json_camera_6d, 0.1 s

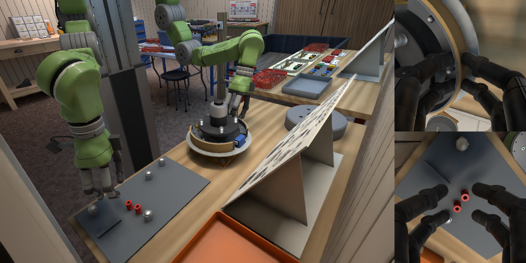R -203 127 490, 4 85 53, -11 -52 85, 26, tips 18 -21 146, 18 21 147, -18 22 146, -18 -22 146. L 135 -52 777, -18 94 28, 63 -11 77, 1, tips 18 7 146, 18 -10 146, -18 -10 146, -18 8 146. Base. Camera 450, -5 -85 -53
{"right": {"position": [-0.203, 0.127, 0.490], "rotation": [-0.993, 0.094, -0.069, -0.108, -0.520, 0.847], "gripper": 0.026, "thumb": [0.018, -0.021, 0.146], "index": [0.018, 0.021, 0.147], "middle": [-0.018, 0.022, 0.146], "ring": [-0.018, -0.022, 0.146]}, "left": {"position": [0.135, -0.052, 0.777], "rotation": [-0.757, -0.316, 0.572, 0.629, -0.113, 0.769], "gripper": 0.001, "thumb": [0.018, 0.007, 0.146], "index": [0.018, -0.010, 0.146], "middle": [-0.018, -0.010, 0.146], "ring": [-0.018, 0.008, 0.146]}, "base": [0.000, 0.000, 0.000]}

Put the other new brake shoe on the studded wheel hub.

{"right": {"position": [-0.203, 0.127, 0.490], "rotation": [-0.993, 0.094, -0.069, -0.108, -0.521, 0.847], "gripper": 0.026, "thumb": [0.018, -0.021, 0.146], "index": [0.018, 0.021, 0.147], "middle": [-0.018, 0.022, 0.146], "ring": [-0.018, -0.021, 0.146]}, "left": {"position": [0.134, -0.052, 0.777], "rotation": [-0.757, -0.316, 0.572, 0.628, -0.112, 0.770], "gripper": 0.000, "thumb": [0.018, -0.003, 0.141], "index": [0.018, 0.005, 0.140], "middle": [-0.018, 0.004, 0.140], "ring": [-0.018, -0.005, 0.141]}, "base": [0.000, 0.000, 0.000]}
